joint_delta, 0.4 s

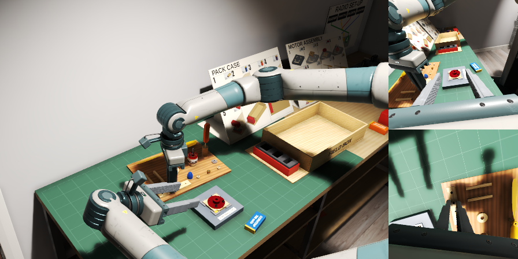R joints 71 23 -83 74 -107 85 17, 696 -136 30, -1 0 -100, 56 -83 -1, 15. L joints 49 10 -32 59 -80 104 -85, 610 -9 137, -49 -79 -37, -85 53 0, 70. Torso joints 748. Base. Camera 392 681 835, 23 -80 -56, -95 -31 5

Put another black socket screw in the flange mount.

R500499500498500500499492 B500500500
